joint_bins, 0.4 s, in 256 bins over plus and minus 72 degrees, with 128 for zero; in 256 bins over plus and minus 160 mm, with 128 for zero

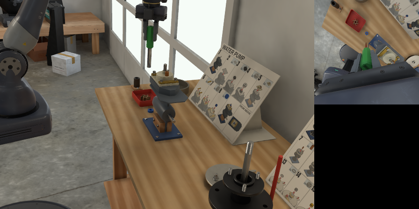R joints 4 35 59 0 86 -48, 578 -34 333, -1 0 -100, 69 -72 -1, 25. Torso joints 501. Base. Camera -101 -1210 700, 47 77 -43, 86 -51 4

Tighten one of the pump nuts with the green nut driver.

143 123 129 128 132 30 0 128 128 128 128
